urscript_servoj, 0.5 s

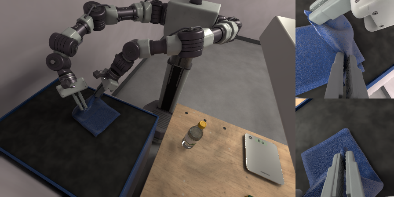R joints 94 40 -113 52 -36 44 -118, 709 -271 91, 32 63 -71, 89 -46 -1, 7. L joints 96 -20 -109 60 -41 -12 -50, 618 -284 91, 51 -45 -73, -66 -75 0, 7. Torso joints 805. Camera 934 97 613, -62 -21 -76, -41 91 9
servoj([1.6473, 0.6942, -1.9695, 0.9091, -0.6315, 0.7733, -2.0644]) # right
rq_move(238) # right
servoj([1.6823, -0.3415, -1.9111, 1.0478, -0.7169, -0.2174, -0.8640]) # left
rq_move(237) # left
set_torso([0.805])

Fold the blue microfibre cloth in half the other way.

servoj([1.5703, 0.6506, -1.9045, 0.9696, -0.5807, 0.6411, -2.0075]) # right
rq_move(245) # right
servoj([1.6529, -0.3572, -1.8895, 0.9771, -0.9344, -0.2056, -0.6960]) # left
rq_move(244) # left
